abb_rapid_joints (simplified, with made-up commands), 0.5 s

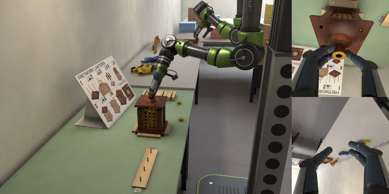R joints 46 -14 129 -47 -89 -85, 273 -558 1103, 25 -43 -87, 78 62 -9, 40, tips 0 -29 146, 12 28 147, -12 28 147. L joints -23 -9 106 -44 -94 -64, 456 163 969, 35 -1 -94, 1 100 -1, 21, tips 0 19 144, 12 -20 146, -12 -19 146. Torso joints 810. Base. Camera 197 1335 1441, 22 -90 -38, -97 -23 -3
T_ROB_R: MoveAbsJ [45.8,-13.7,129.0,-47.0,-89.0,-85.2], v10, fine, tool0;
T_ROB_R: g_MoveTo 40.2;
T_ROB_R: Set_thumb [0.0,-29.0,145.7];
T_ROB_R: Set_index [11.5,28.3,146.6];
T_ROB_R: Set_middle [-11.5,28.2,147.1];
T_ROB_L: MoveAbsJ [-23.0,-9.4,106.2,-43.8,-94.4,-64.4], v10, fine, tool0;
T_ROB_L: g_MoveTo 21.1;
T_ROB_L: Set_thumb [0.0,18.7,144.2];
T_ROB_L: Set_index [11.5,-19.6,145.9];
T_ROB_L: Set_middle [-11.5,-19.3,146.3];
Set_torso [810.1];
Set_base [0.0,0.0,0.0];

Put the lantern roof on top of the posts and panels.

T_ROB_R: Set_thumb [0.0,-29.1,145.6];
T_ROB_R: Set_index [11.5,28.7,146.5];
T_ROB_R: Set_middle [-11.5,28.3,147.0];
T_ROB_L: MoveAbsJ [-23.1,-9.4,103.6,-43.7,-92.7,-62.7], v30, fine, tool0;
T_ROB_L: g_MoveTo 6.3;
T_ROB_L: Set_thumb [0.0,7.9,140.6];
T_ROB_L: Set_index [11.5,-11.3,142.9];
T_ROB_L: Set_middle [-11.5,-7.5,142.3];
Set_base [-0.2,-0.1,0.0];
